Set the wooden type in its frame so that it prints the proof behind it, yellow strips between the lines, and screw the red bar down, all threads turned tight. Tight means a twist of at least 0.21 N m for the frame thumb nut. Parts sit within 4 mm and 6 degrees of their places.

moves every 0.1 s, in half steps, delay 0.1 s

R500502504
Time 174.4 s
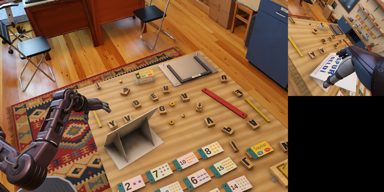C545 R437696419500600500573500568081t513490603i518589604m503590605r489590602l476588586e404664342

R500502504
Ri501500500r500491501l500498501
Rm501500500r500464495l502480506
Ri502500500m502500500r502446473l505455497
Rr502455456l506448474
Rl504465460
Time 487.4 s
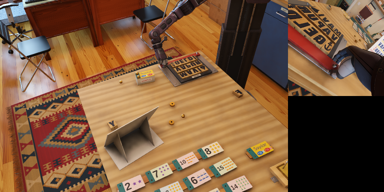C545 R515752573500600501539500408025t512519604i520556605m505556606r492535547l482535543e554679623

R496500502t501506499i499497499m500497499
R496496502t500499500i500501500m500501500
R496490502t500497500i501503500m500503500
R496470502t500495500i501505500m500505500
R494446496500504500500t501487500i500516500m500516500r500500503l500498502e483466541
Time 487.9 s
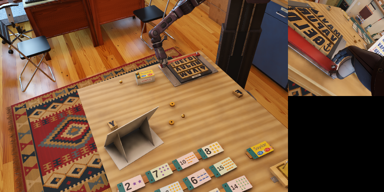C545 R515750573500600501539500408029t512516605i520558606m505558606r492535547l482535543e553678625

R482424479500516500500t501490500i500514500m500514500r500499503l500499502e474452534
R467410458500530500500i499510500r500499506l500498505
R456410439498542500500m500503499
R451416429498550500500r500499504l500500502
R447422428500552500500r500499503l501500503
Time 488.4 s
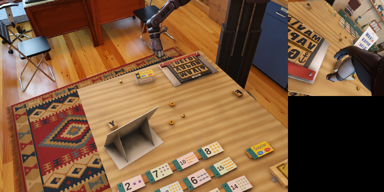C545 R508727562500600501515501401054t513506605i520572606m505572605r492534553l482533548e547667631

R445424426500554500500t500501500
R445426426498554500500
R447424428498552500500
R447424432498552500500e500492416
R447428434498552500500e513510397
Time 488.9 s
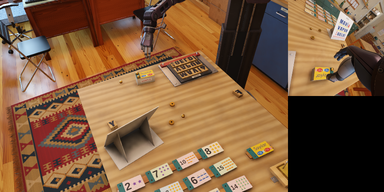C545 R494706541500600501466501406053t513506605i520572606m505572605r492533555l482533550e542656617

R458442443500542500500e517500397
R473460458500530500500e514488417
R487480481500516500500
hold
R498504504
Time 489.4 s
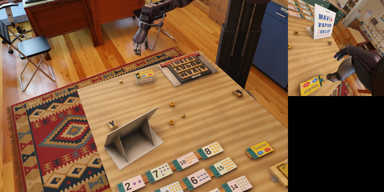C545 R486693529500600500441501420053t513506605i520572606m505572605r492533555l482533550e544655598

hold
hold
hold
hold
R500504506
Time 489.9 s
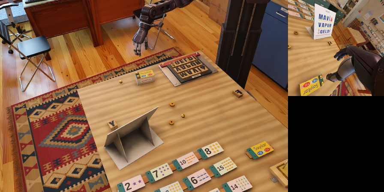C545 R486694529500600500441501419053t513506605i520572606m505572605r492533555l482533550e544655598

R502502506
hold
R500504504
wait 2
B502501500
B508505500
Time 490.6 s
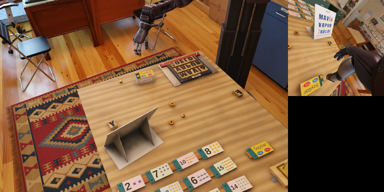C545 R486693529500600500441501419053t513506605i520572606m505572605r492533555l482533550e544655598

B517510500
B527515500
B536520499
B543525499
B549528499
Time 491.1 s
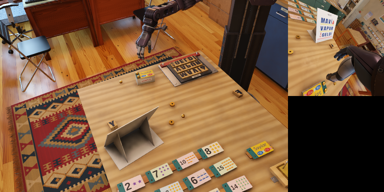C545 R491694518500600500441501419053t513506605i520572606m505572605r492533555l482533550e549655586

B553530499
B556531499
R518488525 B558533500
R518494521 B557533500
B554531498
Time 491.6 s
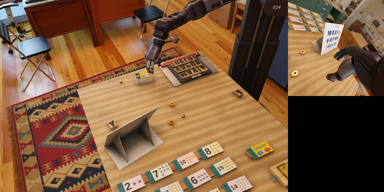C545 R504693488500600500441500419053t513506605i520572606m505572605r492533555l482533550e562655558

B551529499
R486512497 B546525500
R496502502 B538521500
R499496510 B530517500
B521512500
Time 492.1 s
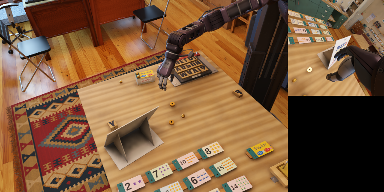C545 R516694459501600501440501420053t513506605i520572606m505572605r492533555l482533550e575655529

B512507500
hold
R506498498
hold
hold
